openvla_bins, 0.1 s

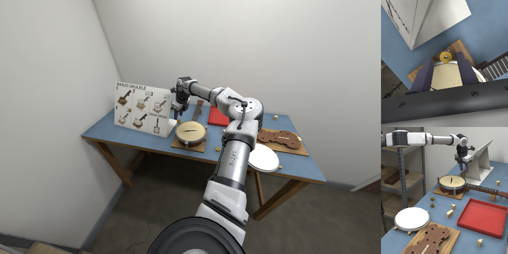R -75 -70 790, -21 63 75, 58 -54 62, 40. Base. Camera 598, 0 -75 -66

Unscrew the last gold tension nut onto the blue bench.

128 132 131 128 128 128 79 128 128 128
